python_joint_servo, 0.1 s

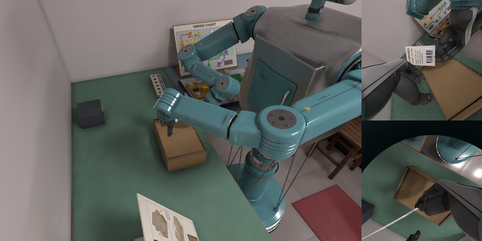R joints 63 23 -90 125 23 -114 -72, 420 -125 153, 91 -31 -28, -28 5 -96, 0, tips 13 52 120, 21 45 123, 3 50 125. L joints 86 9 -90 65 108 -56 -46, 509 -62 171, 0 0 -100, 8 100 0, 42, tips 15 -19 124, 21 -76 125, 4 -75 125. Torso joints 330. Base. Camera 682 481 728, -29 -68 -67, -93 37 1
right.servo_j([1.101, 0.408, -1.572, 2.182, 0.406, -1.981, -1.256])
right.gripper.move(0.000)
right.move_thumb(0.013, 0.052, 0.120)
right.move_index(0.021, 0.045, 0.123)
right.move_middle(0.003, 0.050, 0.125)
left.servo_j([1.505, 0.153, -1.572, 1.142, 1.877, -0.981, -0.810])
left.gripper.move(0.042)
left.move_thumb(0.015, -0.019, 0.124)
left.move_index(0.021, -0.076, 0.125)
left.move_middle(0.004, -0.075, 0.125)
torso.move(0.330)
base.move(0.000, 0.000, 0.000)

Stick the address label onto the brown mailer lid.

right.servo_j([1.092, 0.480, -1.558, 2.251, 0.396, -1.884, -1.263])
right.move_thumb(0.016, 0.056, 0.119)
right.move_index(0.020, 0.043, 0.122)
right.move_middle(0.004, 0.044, 0.122)
left.move_index(0.020, -0.076, 0.125)
